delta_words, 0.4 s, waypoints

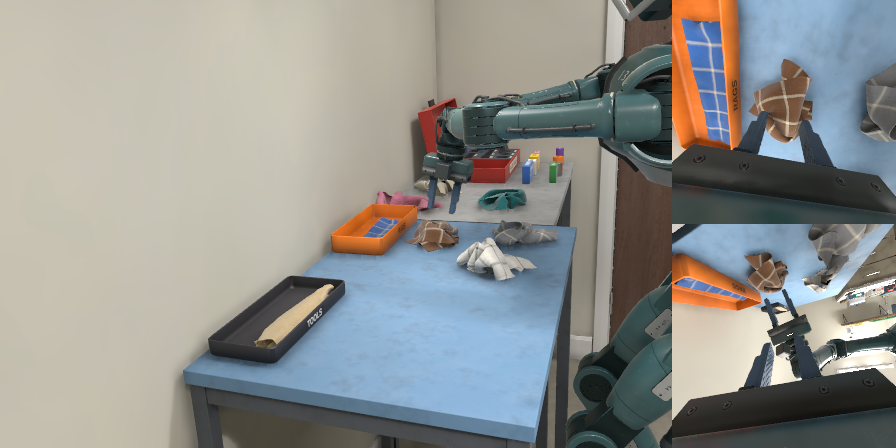R 339 297 1663, -53 34 -78, 82 -1 -57, 30. L 229 410 1520, -17 98 6, 86 18 -47, 44. Base. Camera 499, -2 28 96, 100 7 0

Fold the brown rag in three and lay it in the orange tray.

R right 0 L right 7 down 48 away 1 B500500500
